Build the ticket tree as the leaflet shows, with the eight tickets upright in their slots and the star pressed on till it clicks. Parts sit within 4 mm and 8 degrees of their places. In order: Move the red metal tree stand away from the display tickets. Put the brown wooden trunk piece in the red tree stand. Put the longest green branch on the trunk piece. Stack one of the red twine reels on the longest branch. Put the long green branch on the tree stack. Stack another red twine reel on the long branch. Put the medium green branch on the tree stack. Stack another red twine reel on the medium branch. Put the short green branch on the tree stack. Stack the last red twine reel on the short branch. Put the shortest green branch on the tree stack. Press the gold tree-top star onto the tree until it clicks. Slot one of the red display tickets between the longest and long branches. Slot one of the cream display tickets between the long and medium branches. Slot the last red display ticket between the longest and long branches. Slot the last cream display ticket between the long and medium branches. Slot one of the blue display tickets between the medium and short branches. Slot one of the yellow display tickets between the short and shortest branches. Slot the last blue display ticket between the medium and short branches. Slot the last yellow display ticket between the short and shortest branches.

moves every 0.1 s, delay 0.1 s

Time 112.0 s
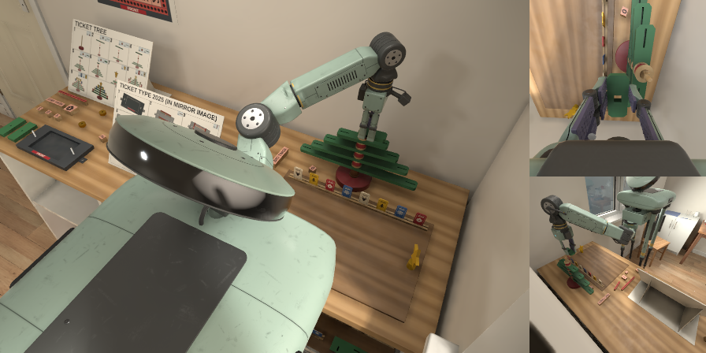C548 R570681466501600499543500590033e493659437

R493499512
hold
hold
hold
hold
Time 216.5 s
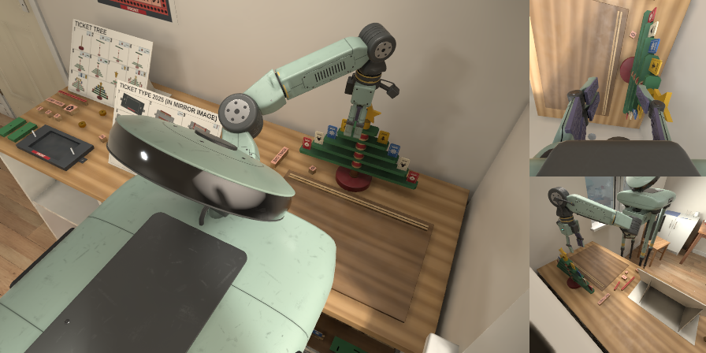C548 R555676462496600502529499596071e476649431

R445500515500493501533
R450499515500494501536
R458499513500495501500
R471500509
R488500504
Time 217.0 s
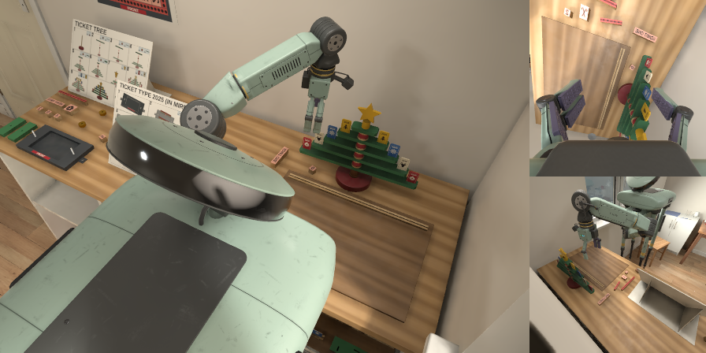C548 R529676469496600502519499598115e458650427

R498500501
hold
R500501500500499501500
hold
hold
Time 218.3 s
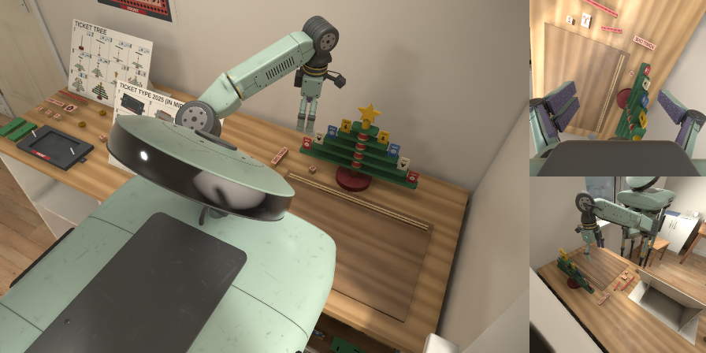C548 R527676469495600502518499598120e458650427

done
